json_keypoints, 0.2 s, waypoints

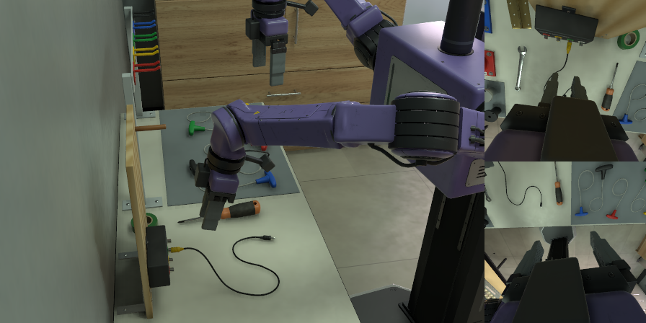R 391 -165 367, 0 0 -100, 0 -100 0, 94. L 587 41 168, 26 -4 -97, -16 -99 0, 28. Camera 794 868 853, -27 -79 -55, -95 32 0
{"right": {"points": [390.8, -165.2, 486.6, 390.8, -108.1, 366.6, 390.9, -222.1, 366.5]}, "left": {"points": [556.1, 45.1, 283.4, 583.2, 16.8, 167.5, 590.8, 64.6, 167.7]}}

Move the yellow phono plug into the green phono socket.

{"done": true}
